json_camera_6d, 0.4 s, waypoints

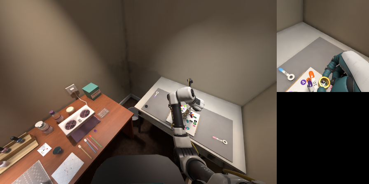R 384 90 658, 14 35 93, 95 23 -23, 9, tips 17 29 106, 18 62 108, 6 44 67, -10 41 60, -22 40 54. Base. Camera 1516, 0 -70 -72
{"arm": {"position": [0.384, 0.090, 0.658], "rotation": [0.293, -0.909, 0.295, 0.946, 0.232, -0.226], "gripper": 0.009, "thumb": [0.017, 0.029, 0.106], "index": [0.018, 0.062, 0.108], "middle": [0.006, 0.044, 0.067], "ring": [-0.010, 0.041, 0.060], "little": [-0.022, 0.040, 0.054]}, "base": [0.000, 0.000, 0.000]}

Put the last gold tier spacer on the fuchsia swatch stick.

{"arm": {"position": [0.384, 0.106, 0.675], "rotation": [0.297, -0.910, 0.290, 0.945, 0.236, -0.228], "gripper": 0.006, "thumb": [0.017, 0.030, 0.105], "index": [0.018, 0.059, 0.106], "middle": [0.006, 0.044, 0.067], "ring": [-0.010, 0.041, 0.060], "little": [-0.021, 0.041, 0.053]}, "base": [0.000, 0.000, 0.000]}
